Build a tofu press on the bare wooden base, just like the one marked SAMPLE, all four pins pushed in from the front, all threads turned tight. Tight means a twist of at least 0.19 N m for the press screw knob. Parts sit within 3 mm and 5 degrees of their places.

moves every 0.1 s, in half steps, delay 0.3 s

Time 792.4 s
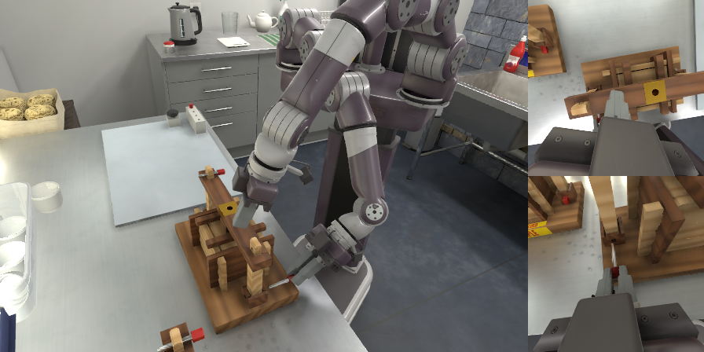C535 R521660369428561466457499590013e550574434 L491621372466594497491500600000e552522408

hold
R498500504 L499502503500498500500
R492506503 L499512503
R485508502 L498520501
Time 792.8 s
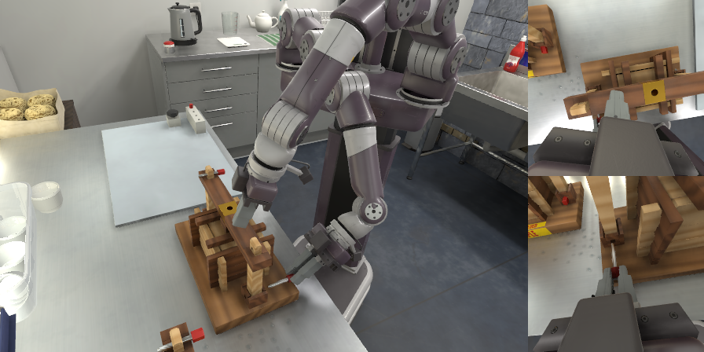C535 R521660370428561466457499590013e550573434 L491621372466594497491500600000e552522408

R480504498 L498524501
R477500493 L498520501
R474498488
R467500488
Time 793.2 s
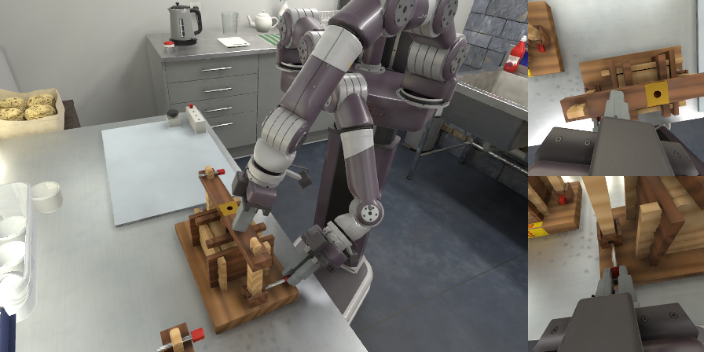C535 R518662369428561467457499590013e549575434 L490624372466594496490500599000e551525408

R457502484
R454502484
R454504484
R458504486
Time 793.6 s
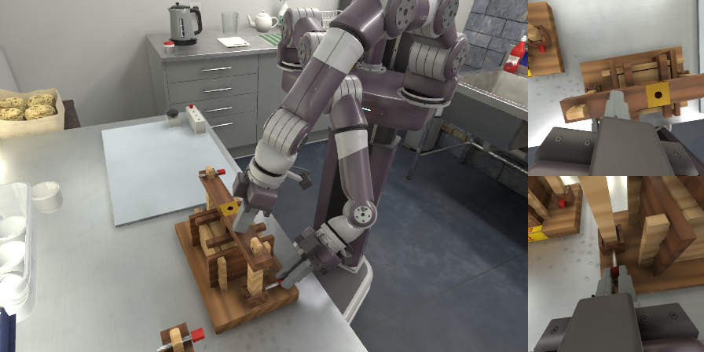C535 R514661367428561466457499590013e545577433 L491624372465594496490500599000e551526407

R465502489
R472504494500500500500 L499516503
R481504496
hold
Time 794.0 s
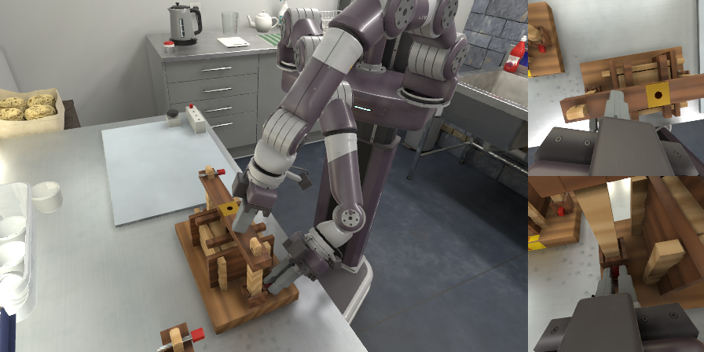C535 R508661364428561466457499590013e541580433 L490624372465594496490500599000e551526407

hold
hold
R491500501 L499494503
R499498506498500501515 L504470500
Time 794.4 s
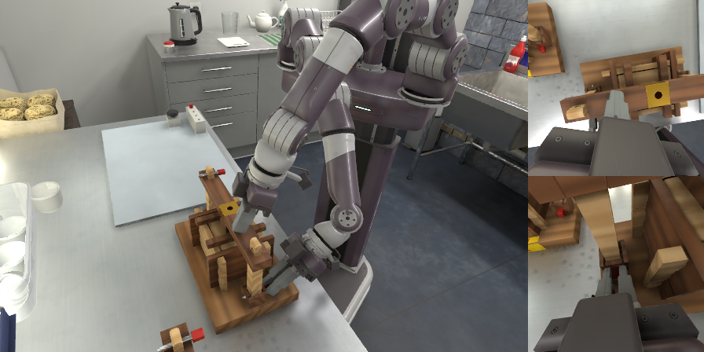C535 R507662363429561466456499590013e541580433 L491624372465594496490501599000e550526407

L518446487
R501496506 L538438474499502503500
R511486510 L555448463500506504500
R523480514 L565464453500506504500
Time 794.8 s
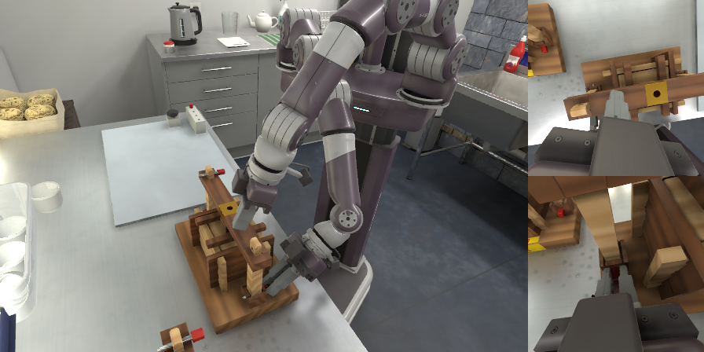C535 R507662364429561466456499590028e541578433 L492619370466594497490500599000e553521408

R537470517 L573480443500506504500
R546460525502500499500 L578492440500506504500
R549460552507500500500 L578498440500506504500
R545464580513498499500 L574498442499506506500
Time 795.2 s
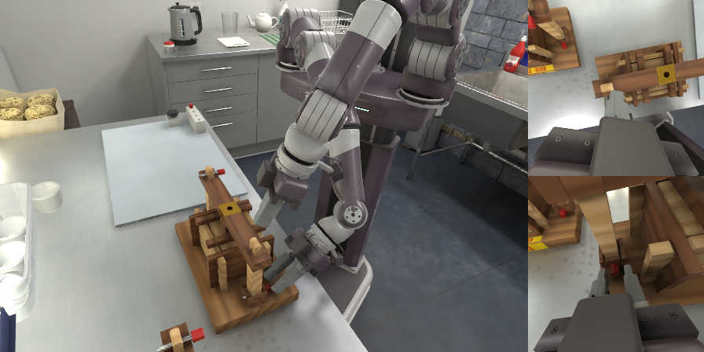C535 R512658366428560465456500590028e544572432 L506610360462593498494500600000e563515403

R523472601518496498500 L561500455499504506500
R498478610519496500500 L544498468498502504500
R474486610519496500500 L521498485
R462492606521496499500 L506500499
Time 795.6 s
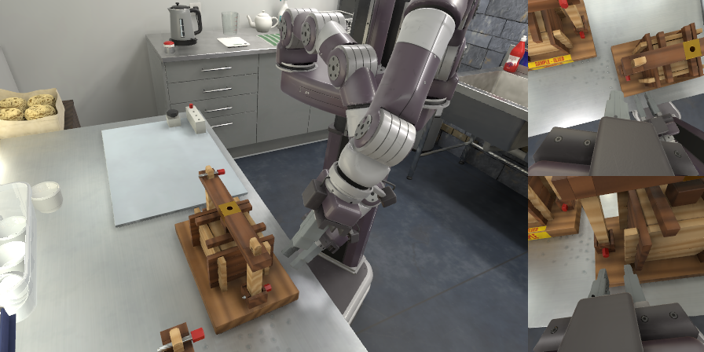C535 R521650381430564468454493588028e551553433 L522610347458591500498499600000e573516396

R452496605522496501500 L499500503
R445496600520496502500
R441498598519496500500
R437498596519496500500
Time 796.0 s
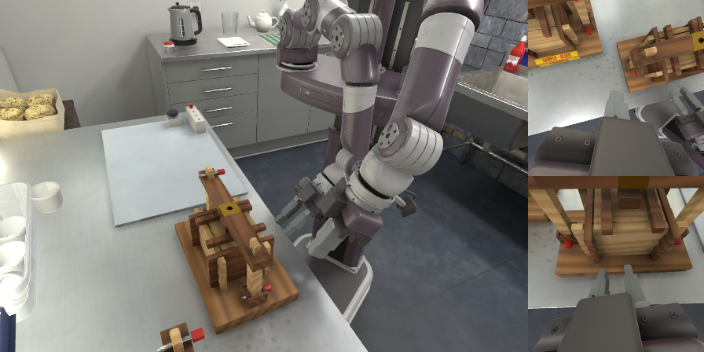C535 R513648403431568475450481584028e549542435 L525611345458591499499500600000e575517395

R432498592520496502500
R427498588518498503500
R424498585518498503500
R421496582518496503500
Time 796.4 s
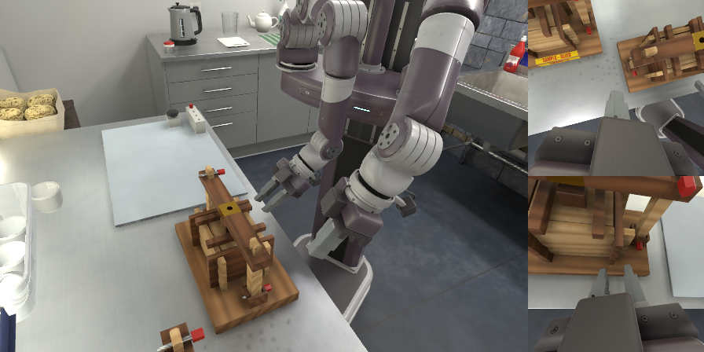C535 R500648423432571481446469579028e539538436 L525611345458591499499500600000e575517395

R419496579517496504500
R418496577515496502500
R416498576515496502500
R416498576517496504500
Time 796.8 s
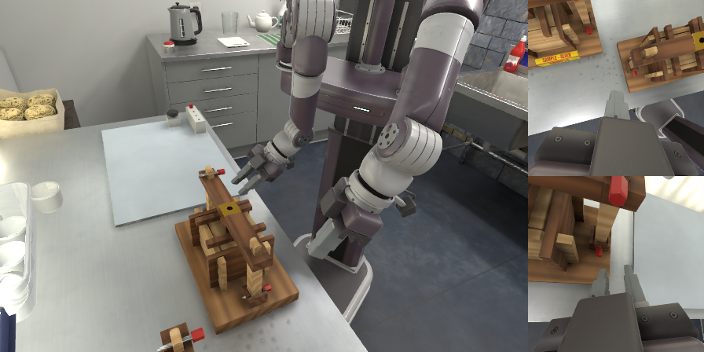C535 R483647440431572489445458572028e522537438 L525611345458591499499500600000e575517394

R416496576515496505500
R417494578515496505500
R418494577516494507500
R420496580516494507500
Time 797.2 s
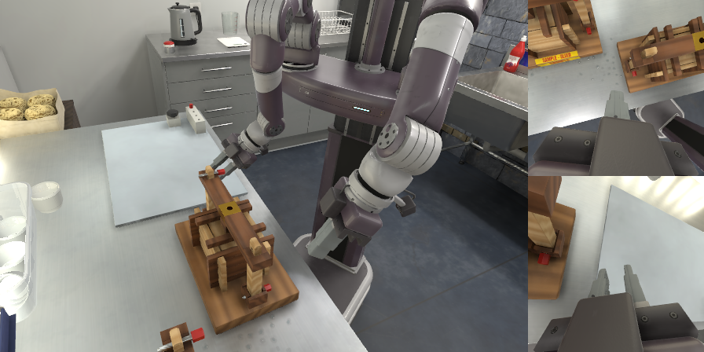C535 R465647456431572495443450565028e499538446 L524611345458591499499500600000e575517395

R424496585514494508500
R427494588514492508500
R434494591514492508500
R440494596511492507500
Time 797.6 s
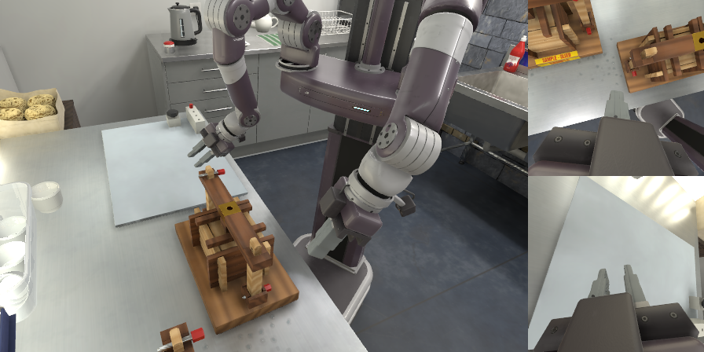C535 R448647472428570499442441556028e477539462 L524611345458591499499500600000e575517395

R449494600511492507500
R457494605513492506500
R465494607514492500500
R472496607516494495500
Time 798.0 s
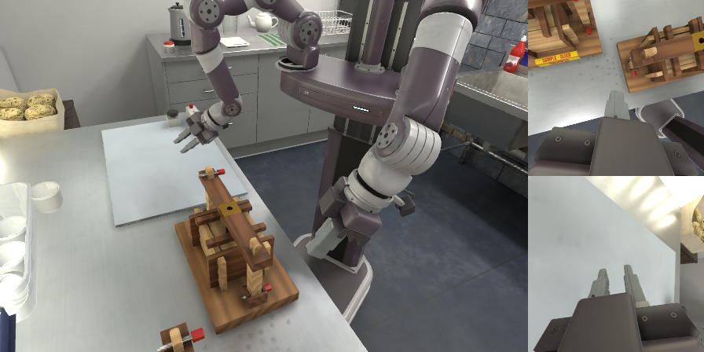C535 R435646492426567500441434547028e463540488 L524611345458591499499500600000e575517395

R479498610517498485500
R484500611518502472500
R492502611517502463500
R499502612516502457500
